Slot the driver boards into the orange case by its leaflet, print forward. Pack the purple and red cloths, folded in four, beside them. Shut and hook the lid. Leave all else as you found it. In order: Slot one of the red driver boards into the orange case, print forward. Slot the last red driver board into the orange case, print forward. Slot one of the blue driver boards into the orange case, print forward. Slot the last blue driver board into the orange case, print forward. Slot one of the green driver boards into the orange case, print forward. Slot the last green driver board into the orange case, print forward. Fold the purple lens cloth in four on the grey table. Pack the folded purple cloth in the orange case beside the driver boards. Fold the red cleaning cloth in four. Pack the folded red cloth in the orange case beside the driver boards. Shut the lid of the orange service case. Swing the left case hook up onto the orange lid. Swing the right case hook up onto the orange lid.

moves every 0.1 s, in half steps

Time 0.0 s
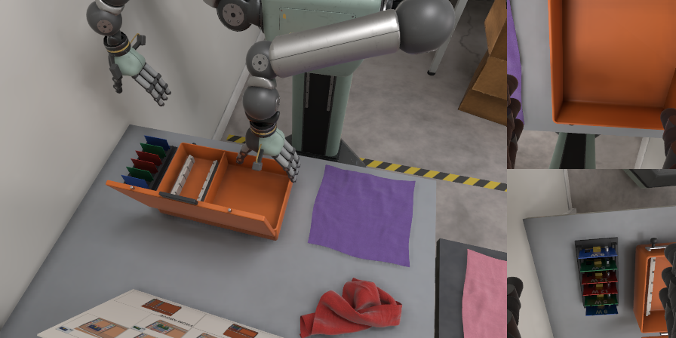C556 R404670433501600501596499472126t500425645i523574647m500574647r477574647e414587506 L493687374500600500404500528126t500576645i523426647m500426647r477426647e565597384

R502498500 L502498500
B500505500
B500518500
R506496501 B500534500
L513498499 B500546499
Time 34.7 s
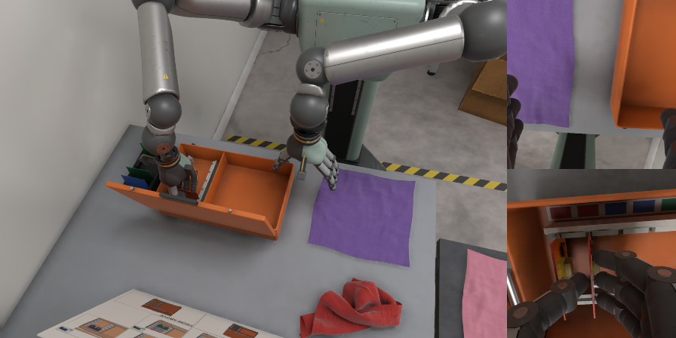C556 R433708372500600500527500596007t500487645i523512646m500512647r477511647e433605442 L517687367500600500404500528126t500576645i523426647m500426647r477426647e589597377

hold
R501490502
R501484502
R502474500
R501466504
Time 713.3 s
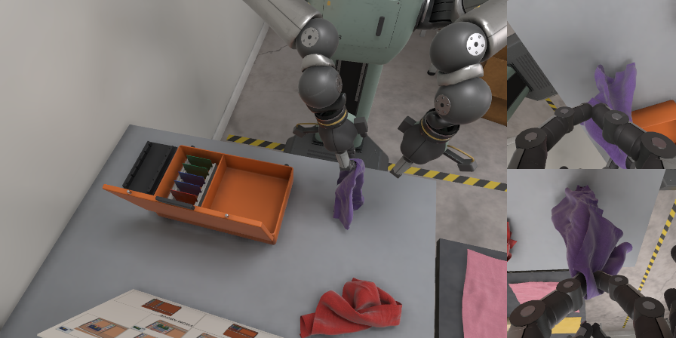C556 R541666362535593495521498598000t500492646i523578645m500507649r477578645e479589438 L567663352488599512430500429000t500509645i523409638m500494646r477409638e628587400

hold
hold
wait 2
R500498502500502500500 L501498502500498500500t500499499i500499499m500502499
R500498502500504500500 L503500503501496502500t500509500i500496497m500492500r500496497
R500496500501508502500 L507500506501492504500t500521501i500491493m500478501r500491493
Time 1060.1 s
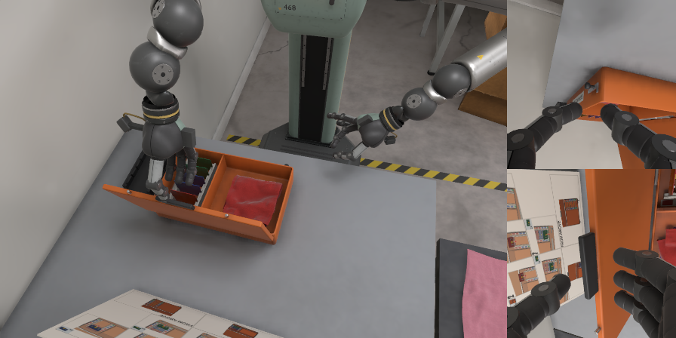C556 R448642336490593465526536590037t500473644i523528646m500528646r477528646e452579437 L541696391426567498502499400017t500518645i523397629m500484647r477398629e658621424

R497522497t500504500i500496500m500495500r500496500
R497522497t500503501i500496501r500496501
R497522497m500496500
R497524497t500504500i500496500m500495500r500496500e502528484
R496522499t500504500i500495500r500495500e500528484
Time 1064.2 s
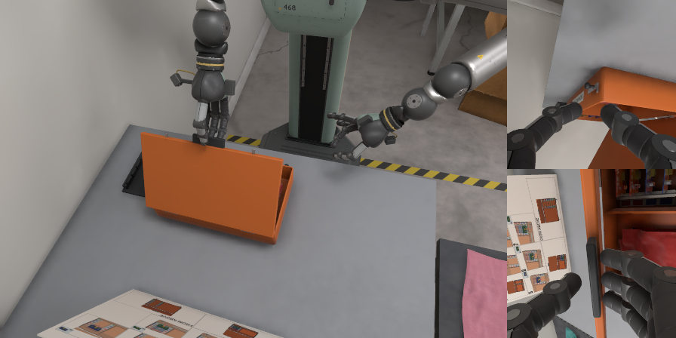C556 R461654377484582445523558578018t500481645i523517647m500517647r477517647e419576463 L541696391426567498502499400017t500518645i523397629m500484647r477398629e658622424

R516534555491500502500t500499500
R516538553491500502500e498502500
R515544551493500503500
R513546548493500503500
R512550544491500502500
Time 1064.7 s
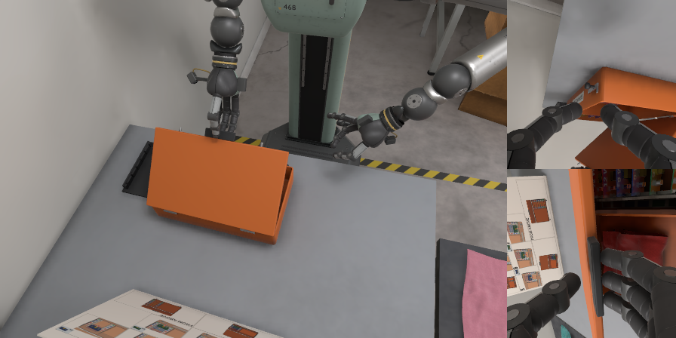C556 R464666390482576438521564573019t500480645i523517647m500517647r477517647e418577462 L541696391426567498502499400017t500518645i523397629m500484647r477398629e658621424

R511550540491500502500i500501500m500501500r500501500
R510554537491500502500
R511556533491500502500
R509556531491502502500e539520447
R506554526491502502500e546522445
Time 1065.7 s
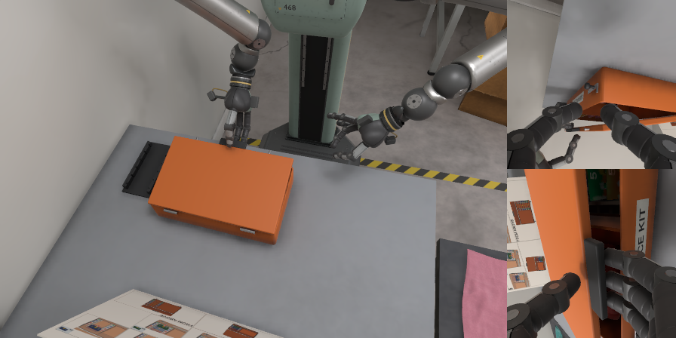C556 R468693402479565427518576563020t500480645i523518647m500518647r477519647e440588437 L541696391426567498502499400017t500518645i523397629m500484647r477398629e658622424

R502530509496500501500e557516468
R501526506496500501500e548518472
R499520506e539514482
Rr500499499
hold
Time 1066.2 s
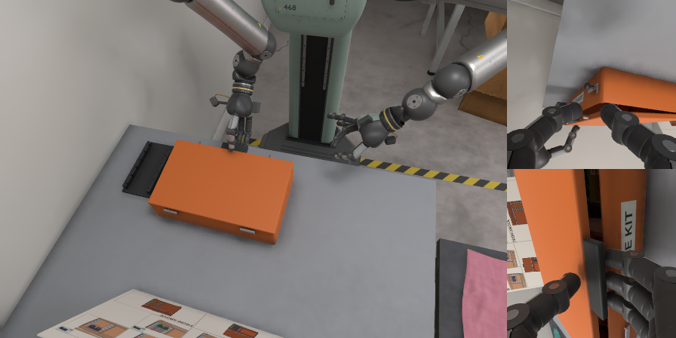C556 R468698402478564426518577561020t500480645i523518647m500519647r477519647e452591431 L541696391426567498502500400017t500518645i523397629m500484647r477398629e658621424

hold
hold
R499504504498500500500
R501510504
R501514504498500501500e528514486
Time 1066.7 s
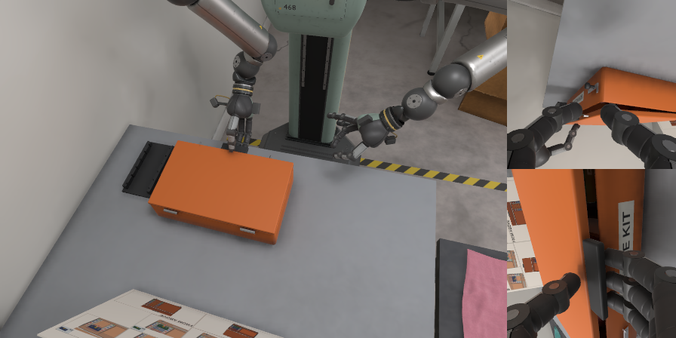C556 R468700402478563425518578560020t500480645i523518647m500519647r477519646e454592430 L541696391426567498502499400017t500518645i523397629m500484647r477398629e658621424

R501512504r500498500e538510488
R501510504e537506492
R499510504498500500500e528504492
R497510503
R499508504
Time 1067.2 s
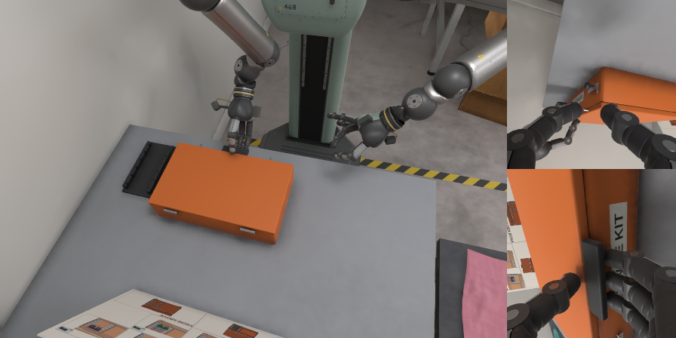C556 R468703402478562424517579559020t500480645i523518647m500518647r477518647e462594428 L541696391426567498502499400017t500518645i523397629m500484647r477398629e658621424

R499506504r500499500
R499506504r500501500
hold
hold
hold
Lt500497501i500504503m500501501r500504504
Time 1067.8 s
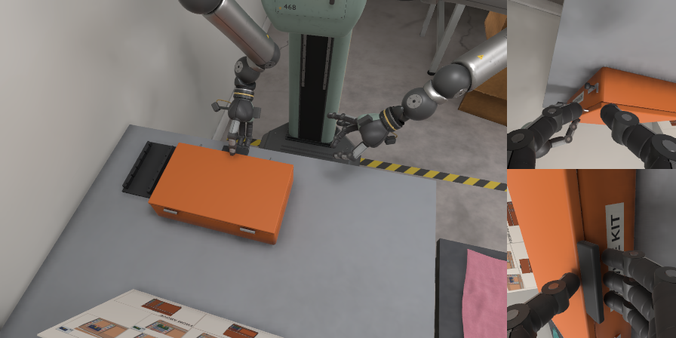C556 R468704402478562424518579559021t500480645i523518647m500518647r477518647e463596427 L541696391426567498502499400016t500518645i523398629m500484647r477398629e658621424

Rt500500499 Lt500484501i500520515m500500504r500525517
R500500502 Lt500464497i500557527m500499508r500558527
Lt500450486i500579523m500507507r500579523
Lt500455483i500573512r500570511
Lt500470485i500545502m500510501
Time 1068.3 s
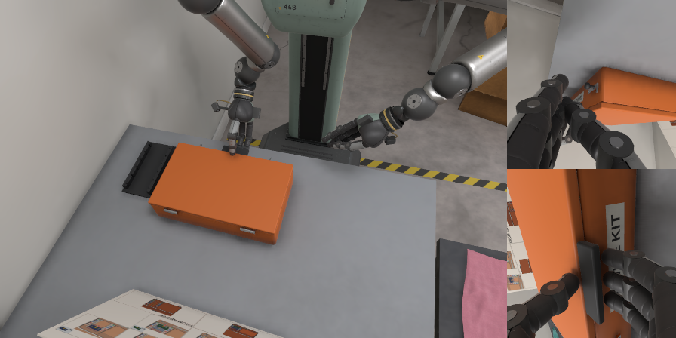C556 R468704402478562425518579559021t500480644i523518647m500518647r477518647e463596427 L541696391426567498502499400000t500482644i523477657m500472657r477476657e658621424

Rt500501500 Lt500477486i500521498
Lt500488491i500508498m500512499r500508498
Lt500495495i500509492m500525491r500510492
Lt500507499i500510476m500525475r500506475
Lt500518500i500502460m500518458r500502460
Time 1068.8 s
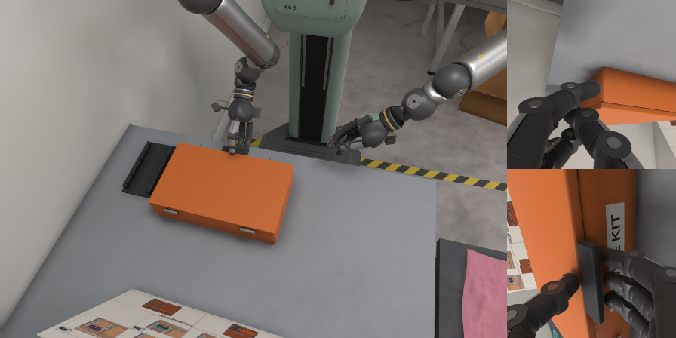C556 R468704402478562425518579559021t500480645i523518647m500518647r477518647e463596427 L541696391426567498502499400000t500482642i523501641m500474650r477500640e658621424

Lt500518501i500492461m500513457r500492462
Lt500517503i500489479m500514465r500489477
Lt500506499m500506482
Rt500501501 Lt500507500i500495497m500500495r500495497
Lt500505501m500500498r500498499
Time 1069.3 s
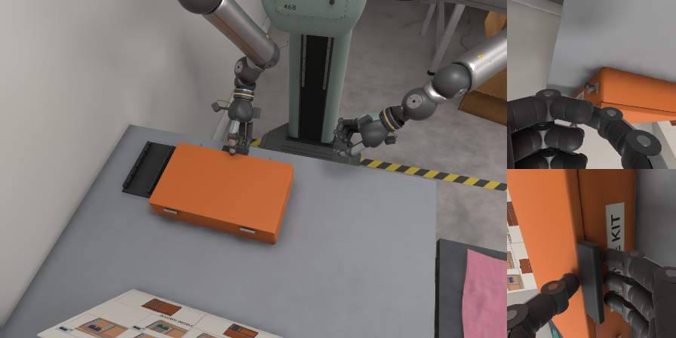C556 R468704402478562425518579559021t500480645i523518647m500518647r477518647e463596427 L541696391426567498502499400000t500499642i523490610m500486611r477489609e658621424

L497500503500498500500t500504502m500501498
Rt500501500 L495500503500496500500t500501502
L493502504500492500500m500501499
L490506506500488500500
L486510509500482500500m500501499e501514496
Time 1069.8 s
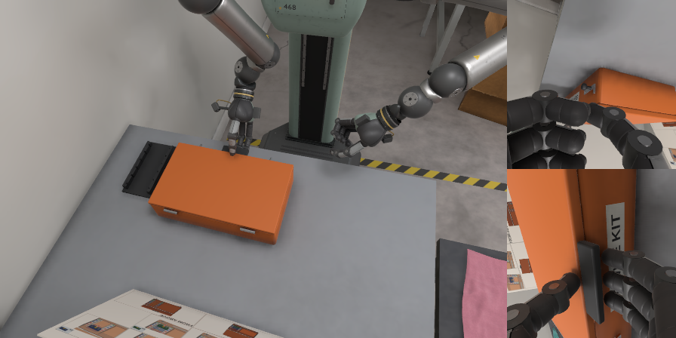C556 R468704402478562424518579559021t500480645i523518647m500518647r477518647e463596427 L539698392426567492510500400000t500501644i523489608m500487609r477489608e658622424

L481512510500478500500t500499500
L477514509500474500500m500501499
L473514510500472500500
Rt500501499 L475516511500472500500m500501500
L475516511500470500500
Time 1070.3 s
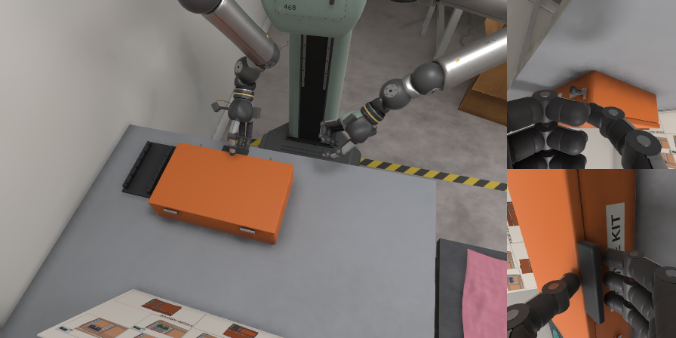C556 R468704402478562424518579559021t500480645i523518647m500518647r477518647e462596427 L533702393430567475534500406000t500501644i523489608m500489608r477489608e655625420

L475518511500470500500
L475516509500470500500
L475518511500470500500
L475518509498472501500e451518456
L475518509498472501500e448526457
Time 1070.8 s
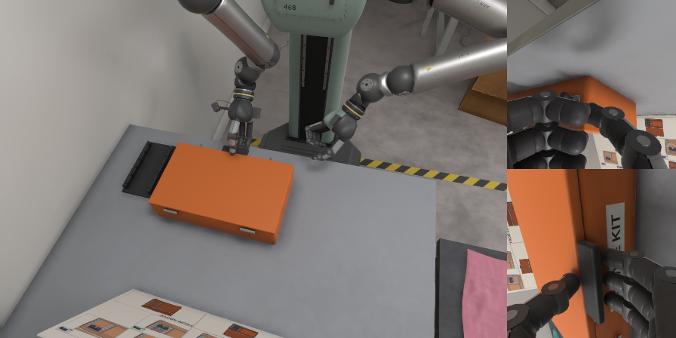C556 R468704402478562425518579559021t500480645i523518647m500518647r477518647e463596427 L527707395439567456559500419000t500500644i523489608m500489608r477489608e644630409

L477518509498470501500e443538462
L478518507497470503500e444542466
L478518505497470503500e441550472
L478520505498470501500e428542467
L476522507498472501500e402520453
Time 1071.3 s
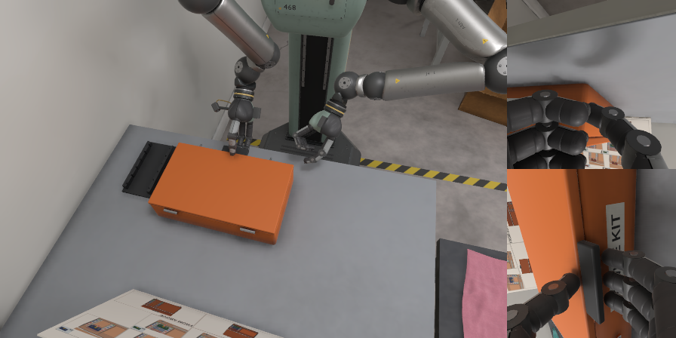C556 R468704402478562425518579559021t500480645i523518647m500518647r477518647e463596427 L522713395453565440579501438000t500500644i523489608m500489608r477489608e628641400

L476522505496470501500e374500448
L475520500496470501500e378504457
L470518503495472503500
L470516503498474501500
R501500504 L467510499498480501500
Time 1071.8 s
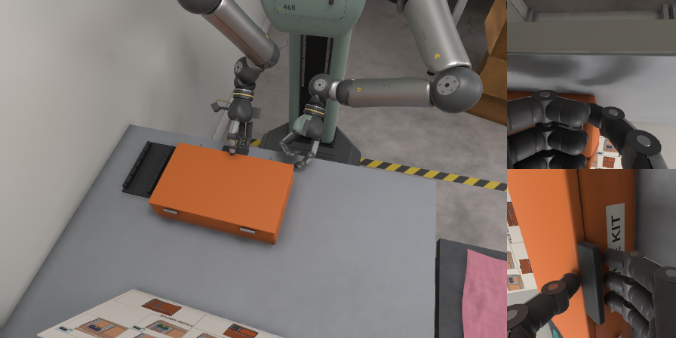C556 R468704402478562424518579559021t500480645i523518647m500518647r477518647e463596427 L515718395469562428592500460000t500500644i523489608m500489608r477489608e599645391

L469508493
Rt500501500 L470504489
L478504489500498500500
L487500493
hold
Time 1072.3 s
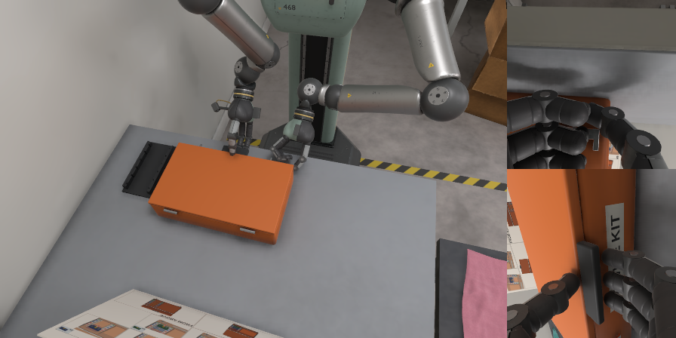C556 R468704402478562425518579559021t500480645i523518647m500518647r477518647e463596427 L509719392471562427593500463000t500500644i523489608m500489608r477489608e597655394

Rt500501500
hold
hold
L493498503
L487496501
L491492502
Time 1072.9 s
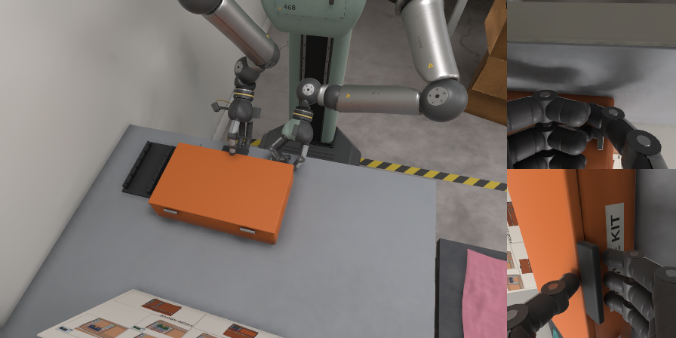C556 R468704402478562424518579559021t500480645i523518647m500518647r477518647e463596427 L507719392471562427593500463000t500500644i523489608m500489608r477489608e597656394

L500490502
L504488501t500499501
L504484501
Rt500502500 L502482500t500498500
L500482502
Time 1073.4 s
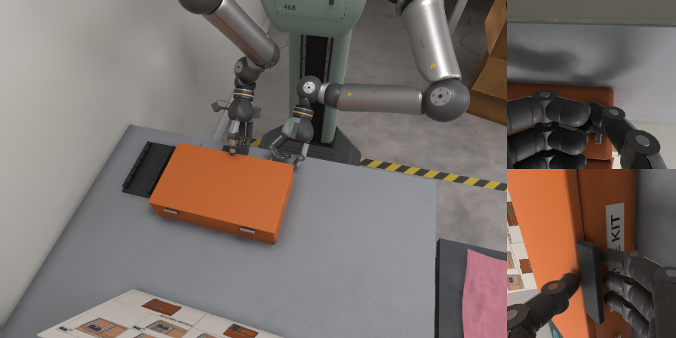C556 R468704402478562424518579559021t500480645i523518647m500518647r477518647e463596427 L508716392471562427593500463000t500502647i523489608m500489608r477489608e599656394

L499482504t500496498
L499482506
L499482506
Rt500501500 L496482507t500494497
L496486507t500493496
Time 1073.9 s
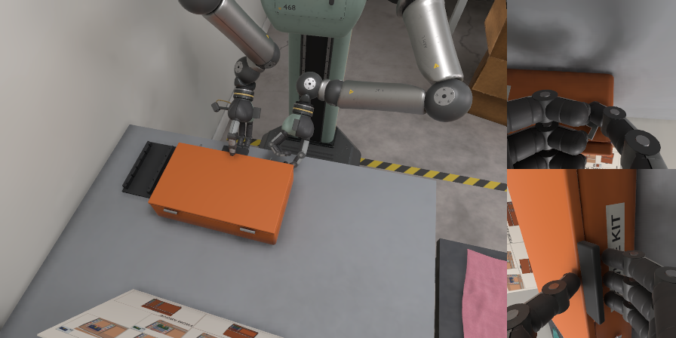C556 R468704402478562424518579559021t500480645i523518647m500518647r477518647e463596427 L508712392471562427593500463000t500503647i523489608m500489608r477489608e600657395

L496488507
L496492507t500492495
Lt500492495
Lt500492495
L498496508t500492495
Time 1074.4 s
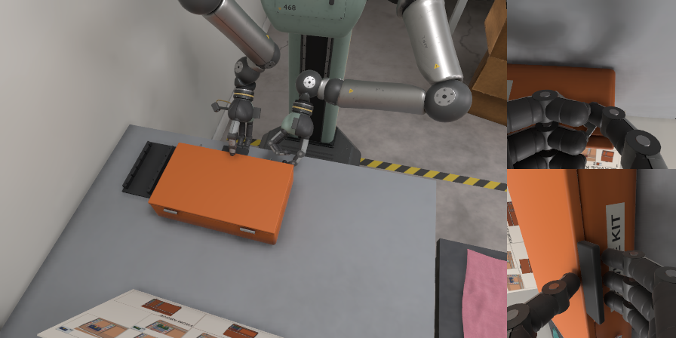C556 R468704402478562424518579559021t500480645i523518647m500518647r477518647e463596427 L508711391471562427593500463000t500502646i523489608m500489608r477489608e600657395

Lt500492495
L497494512t500492495
L494492515t500492495
L492488517
Rt500501499 L491486512t500492496
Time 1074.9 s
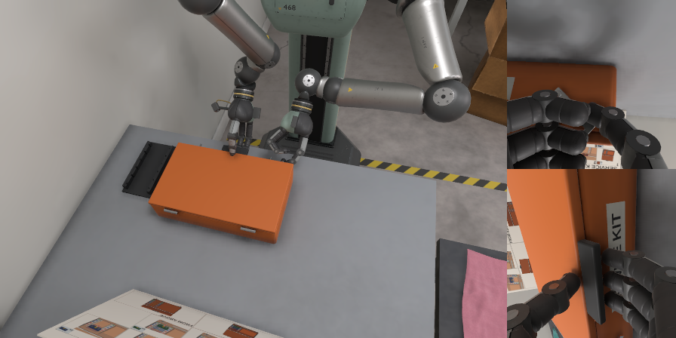C556 R468704402478562424518579559021t500480645i523518647m500518647r477518647e463596427 L507710392471562427593500463000t500501645i523489608m500489608r477489608e599657395

L489486512
L489488512t500492496
L489490512
L489490512t500492496
L487490511
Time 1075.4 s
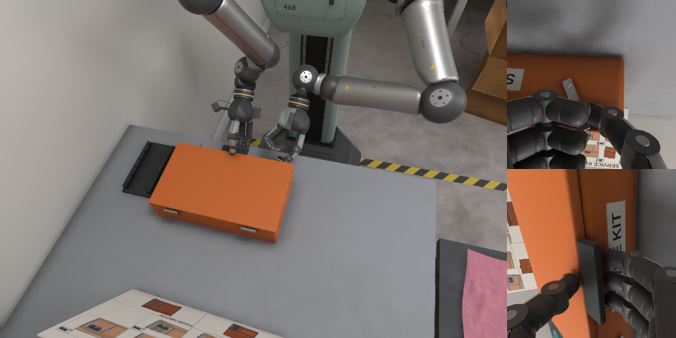C556 R468704402478562425518579559021t500480645i523518647m500518647r477518647e463596427 L505707393471562427593500463000t500500645i523489608m500489608r477489608e598658395

L487492511t500492496
Rt500501500 L489494510
L491496510
L492496508
L494498509
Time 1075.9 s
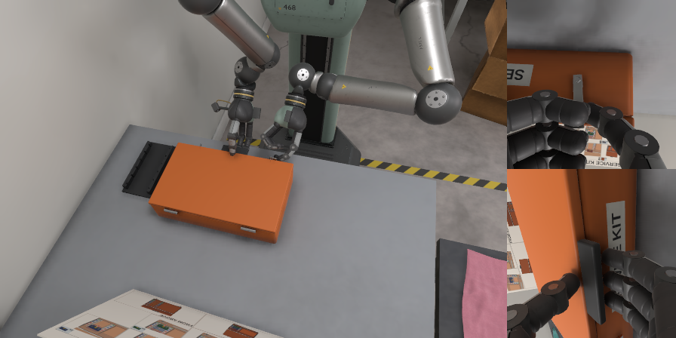C556 R468704402478562425518579559021t500480645i523518647m500518647r477518647e463596427 L502706394471562427593500463000t500499645i523489608m500489608r477489608e596659395

hold
L496498507
Rt500501500
hold
Lt500494497
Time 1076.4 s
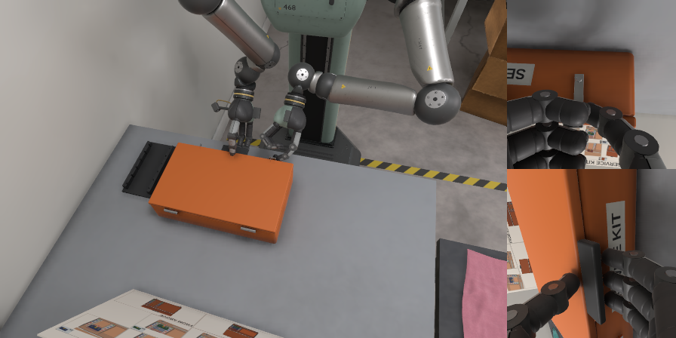C556 R468704402478562425518579559021t500480645i523518647m500518647r477518647e463596427 L502706394471562427593500463000t500499645i523489608m500489608r477489608e595660395

R501502504
R501506504
R499508504
R499508504t500502500 Lt500494497
L496500507500502500500t500495497
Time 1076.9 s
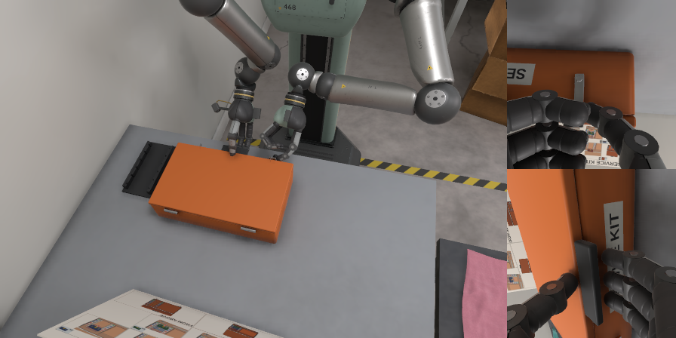C556 R468705402478561424517579559023t500478645i523518647m500518647r477518647e464597427 L502706394471562427593500463000t500499645i523489608m500489608r477489608e595660395

Rt500504500 L494500509
R500506502 L493498511
Rt500505500 L491498510
Lt500494496
hold
Rt500505499 L494500507
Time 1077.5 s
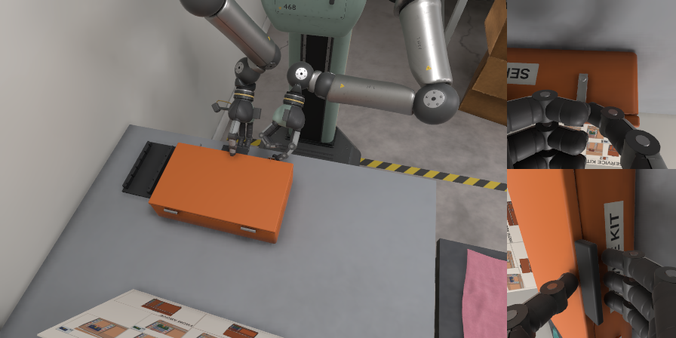C556 R468705402478561424517579559022t500478646i523518647m500518647r477518647e464597426 L501706394471562427593500463000t500501645i523489608m500489608r477489608e595660395

Rt500506499 Lt500493496
hold
Rt500506499 Lt500492496
Rt500504499i500502500m500502500r500502500 L498500508
R499502504t500502499i500504500m500504500r500504500 L502498509
R501496504t500501499 L508498508
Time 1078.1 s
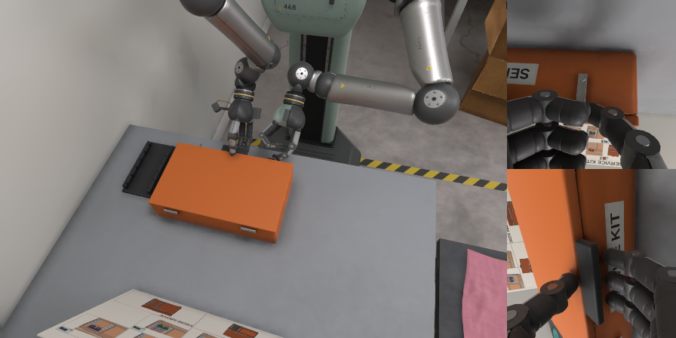C556 R468704402478561424517579559024t500479645i523521647m500521647r477521647e464597427 L502706395471562427593500463000t500500645i523489608m500489608r477489608e595660395

R501492506t500500499 L512498509t500492496
R501490506500500500500 L512496509
Rt500498500 L509498506
R501496504t500497500 Lt500498499
Lt500504502
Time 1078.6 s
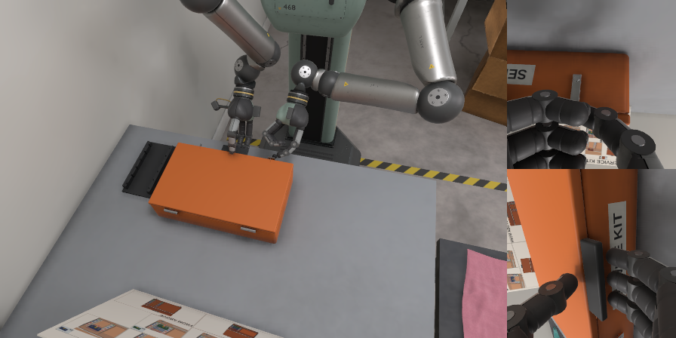C556 R468703403478562424517579559027t500477644i523522647m500522647r477522647e464595427 L504705396470562427593500462000t500494642i523489608m500489608r477489608e596658395

Lt500506503
Lt500506503
hold
R503500503
L501500502
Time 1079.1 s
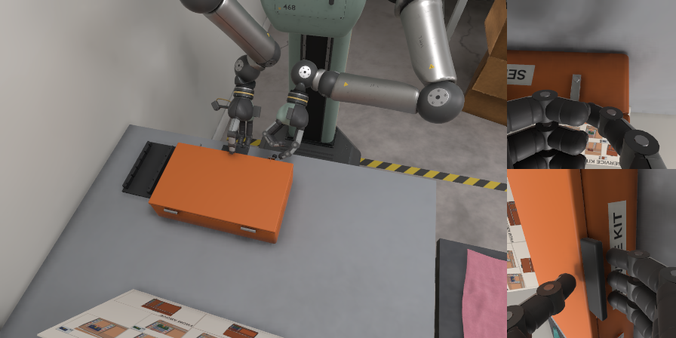C556 R468703403478562424517579559029t500476644i523522647m500522647r477522647e464595427 L504705395470562427593500462000t500499645i523489608m500489608r477489608e596658395

hold
hold
hold
B495500500
B483500500
B468500500
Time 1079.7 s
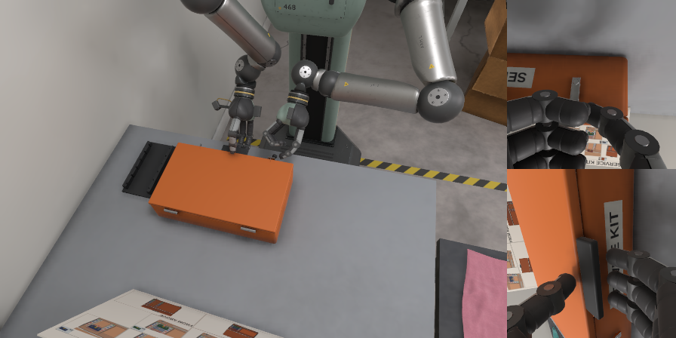C556 R469704404478562425518578559029t500476644i523522647m500522647r477522647e465595430 L505706397470562428593500462000t500499645i523489608m500489608r477489608e597658398

B460500499
B463500499
B476500500
hold
hold
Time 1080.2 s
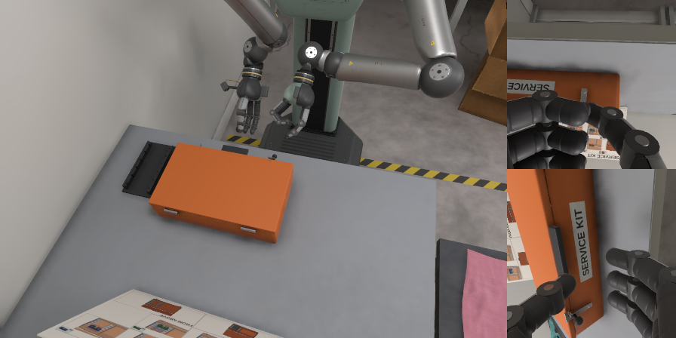C556 R474702422478561424517579559029t500476644i523522647m500522647r477522647e469596445 L510705414470561427593500462000t500499645i523489608m500489608r477489608e602658412

hold
hold
hold
hold
hold
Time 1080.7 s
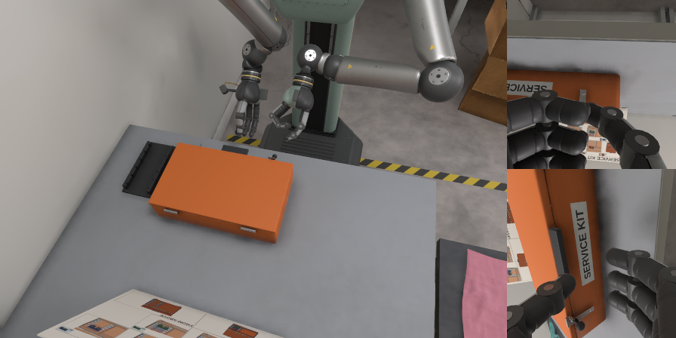C556 R473703420478561424517579559029t500476644i523522647m500522647r477522647e469595444 L509705413470562427593500462000t500499645i523489608m500489608r477489608e601658411

hold
L500500500
hold
Rt500502501i500500501r500500501
Rt500516502i500498503m500498503r500498503
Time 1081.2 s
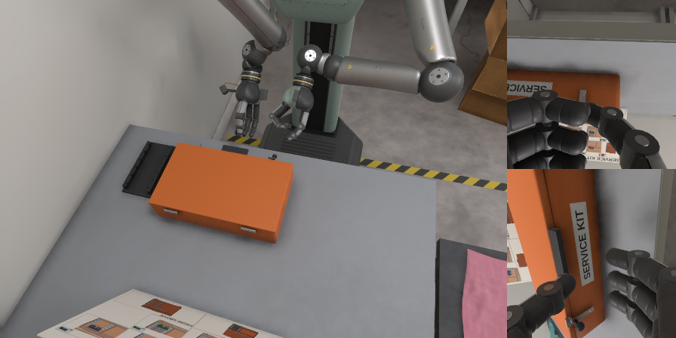C556 R473703419478562424517579559028t500476645i523522647m500522647r477522647e469595444 L509705412470562427593500462000t500499645i523489608m500489608r477489608e602658411

Rt500537499i500492506m500492506r500492506
Rt500554489i500488507m500488508r500488507
Rt500549485i500489505m500488505r500488505
Rt500534485i500491502
Rm500484498
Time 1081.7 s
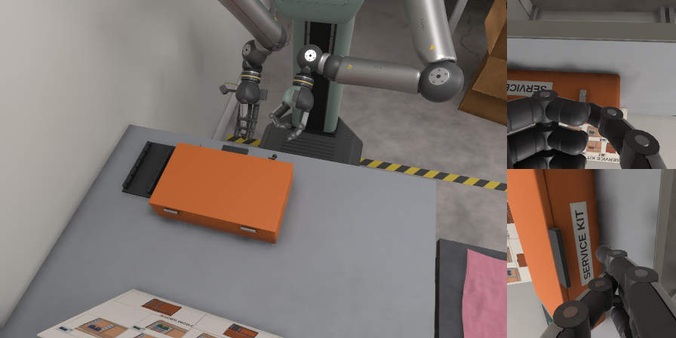C556 R473703419478562424517579559000t500518645i523512655m500528657r477512655e469595444 L509705412470562427593500462000t500499645i523489608m500489608r477489608e602658411

Rt500516489i500496499m500491500r500497499
Rt500509492i500489491m500479492r500489491
Rt500494499i500494478m500477476r500495479
Rt500484500i500500462m500477459r500500462
Rt500482501i500510463m500487458r500510463
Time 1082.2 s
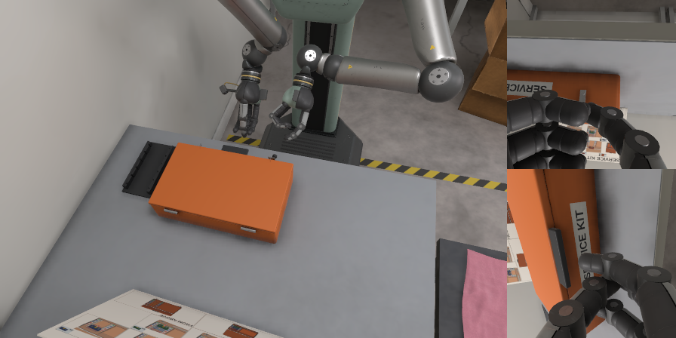C556 R473703419478562424517579559000t500518641i523499633m500527646r477499633e469595444 L509705412470562427593500462000t500499645i523489608m500489608r477489608e602658411

Rt500480503i500512476m500486464r500512476
Rt500489501m500492478
Rt500493500i500505497r500504497
Rt500497501m500500497
R499498504 L500498502
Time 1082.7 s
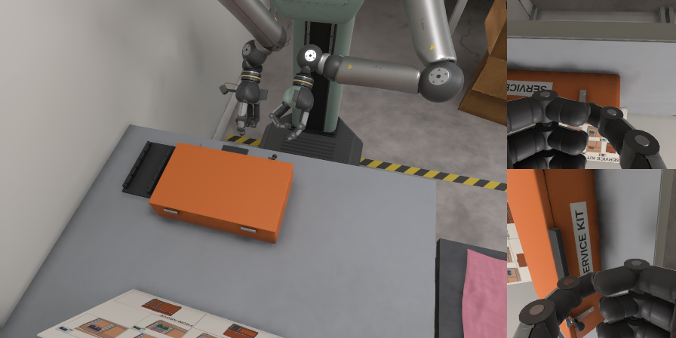C556 R473703419478562424517579559000t500499643i523511609m500513610r477511609e469595444 L509705412470562427593500462000t500499645i523489608m500489608r477489608e602658411

R495498503501502496500t500500501m500499498 L500494500
R489498504500504492500m500499499 L499488498502500499500
R481498504501506486500e401486530 L495482495505500497500
R472500506502508482500m500499500e346490554 L494478492507500497500
R468498505503510478500t500501501e321498582 L492474490507500497500
